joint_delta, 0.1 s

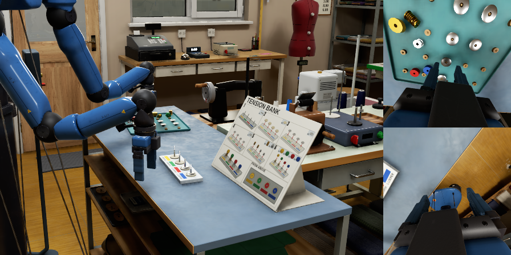R joints -9 23 91 0 -114 9, 555 -139 102, 0 0 -100, 0 -100 0, 94. L joints 69 20 87 0 -107 -33, 251 658 56, 0 0 -100, 59 -81 0, 40. Torso joints 745. Base. Camera 1058 -1392 652, -26 92 -29, 96 27 1

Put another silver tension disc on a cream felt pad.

L500499498499504500500 B500500500
